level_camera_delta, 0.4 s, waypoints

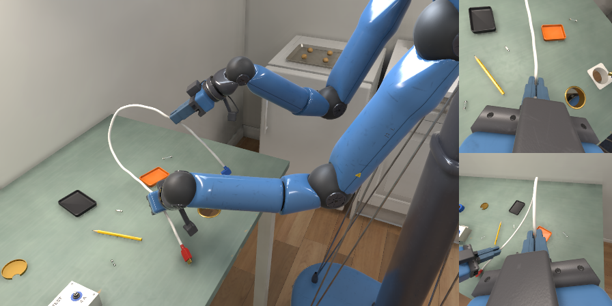R -146 538 942, -78 62 3, 4 0 100, 6. L -175 696 759, -32 73 60, 88 0 48, 6. Base. Camera 772, 0 57 82, 100 0 0

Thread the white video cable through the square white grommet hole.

R500500501500500500494 L500500500500500500494 B500500500
